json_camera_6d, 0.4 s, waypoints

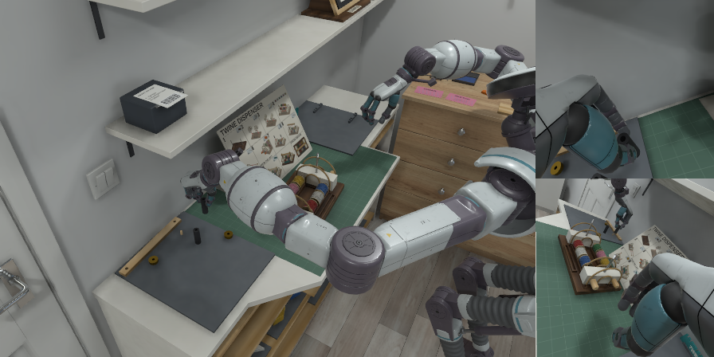R 407 -221 1577, -16 81 57, -93 7 -35, 28, tips 21 34 153, 30 82 155, 6 82 154. L -209 71 1368, 7 67 74, 91 26 -32, 5, tips 21 -40 153, 24 -75 155, 9 -55 82. Base. Camera 1034, -1 -78 -63
{"right": {"position": [0.407, -0.221, 1.577], "rotation": [0.321, 0.589, -0.742, -0.934, 0.066, -0.351], "gripper": 0.028, "thumb": [0.021, 0.034, 0.153], "index": [0.030, 0.082, 0.155], "middle": [0.006, 0.082, 0.154]}, "left": {"position": [-0.209, 0.071, 1.368], "rotation": [0.402, -0.697, 0.594, 0.913, 0.258, -0.315], "gripper": 0.005, "thumb": [0.021, -0.040, 0.153], "index": [0.024, -0.075, 0.155], "middle": [0.009, -0.055, 0.082]}, "base": [0.000, 0.000, 0.000]}

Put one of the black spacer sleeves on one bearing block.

{"right": {"position": [0.407, -0.221, 1.577], "rotation": [0.321, 0.590, -0.741, -0.934, 0.066, -0.351], "gripper": 0.028, "thumb": [0.022, 0.034, 0.153], "index": [0.030, 0.083, 0.155], "middle": [0.006, 0.082, 0.154]}, "left": {"position": [-0.123, 0.014, 1.384], "rotation": [0.417, -0.695, 0.586, 0.906, 0.261, -0.334], "gripper": 0.000, "thumb": [0.023, -0.050, 0.150], "index": [0.025, -0.065, 0.153], "middle": [0.009, -0.055, 0.079]}, "base": [0.000, 0.000, 0.000]}
